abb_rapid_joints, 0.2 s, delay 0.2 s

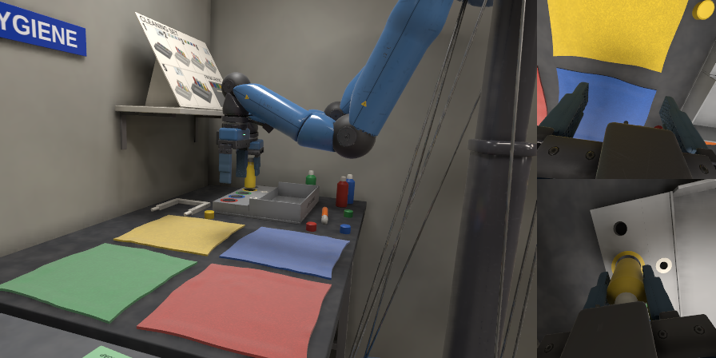R joints 1 31 66 -12 -97 88, 618 -271 111, 0 -20 -98, -100 1 0, 41. L joints -10 16 99 0 -115 10, 513 140 161, 0 0 -100, 0 -100 0, 94. Torso joints 757. Base. Camera 149 1000 312, 29 -94 -17, -95 -31 4
T_ROB_R: MoveAbsJ [1.0,31.2,65.6,-11.8,-96.5,88.0], vmax, fine, tool0;
T_ROB_R: g_MoveTo 41.1;
T_ROB_L: MoveAbsJ [-9.8,16.1,99.3,0.0,-115.2,9.8], vmax, fine, tool0;
T_ROB_L: g_MoveTo 94.0;
Set_torso [756.6];
Set_base [0.0,0.0,0.0];

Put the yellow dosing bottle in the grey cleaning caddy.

T_ROB_R: MoveAbsJ [1.0,31.3,62.7,-11.8,-93.8,88.6], vmax, fine, tool0;
T_ROB_R: g_MoveTo 35.2;
Set_base [0.1,0.0,0.0];
